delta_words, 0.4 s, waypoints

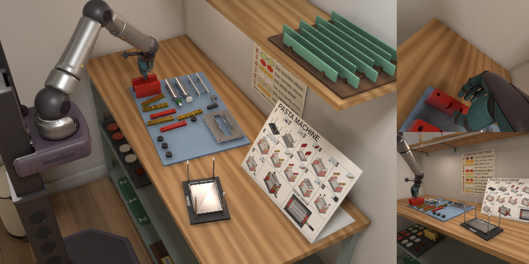R -262 1203 1813, 0 100 0, -31 0 95, 28, tips 15 27 124, 21 69 125, 4 71 125, -12 71 122, -28 73 109. Base. Camera 1290, -1 65 76, 100 1 0

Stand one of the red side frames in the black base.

R left 1 down 24 open 4t500497501i500501501m500500501r500500500l500500500
